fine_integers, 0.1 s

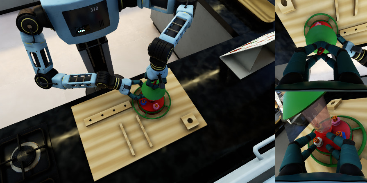R 446 130 74, 45 78 -43, 65 -62 -45, 25, tips 19 -21 131, 19 21 131, -19 21 131, -19 -21 131. L 492 161 217, 0 0 -100, -28 -96 0, 0, tips 19 5 129, 19 -5 130, -19 -4 130, -19 5 129. Base. Camera 805 -77 880, -41 20 -89, 42 91 1
44644,13039,7445,-20861,-5709,-9657,2545,1858,-2066,13127,1857,2099,13136,-1857,2073,13110,-1857,-2130,13098,49160,16081,21708,-31082,4403,30,0,1880,452,12881,1857,-489,12985,-1857,-440,12956,-1857,520,12915,0,0,0

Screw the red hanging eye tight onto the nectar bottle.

44736,13002,6876,-20935,-5703,-9595,2563,1858,-2074,13130,1857,2108,13152,-1857,3953,13378,-1857,-2150,13125,49220,16176,21659,-28203,13794,30,0,1804,-1561,11600,1857,2661,10630,-1857,2760,10656,-1857,-2512,10738,-8,0,1
